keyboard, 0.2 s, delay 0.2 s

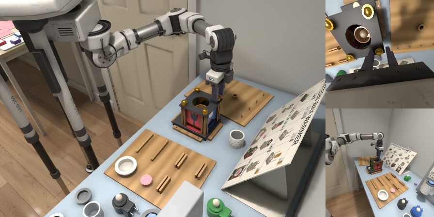R 158 601 731, 0 100 0, 63 0 78, 34. Base. Camera 754, -6 66 75, 100 8 0

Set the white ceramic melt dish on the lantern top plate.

> a26 r4 s15 x17
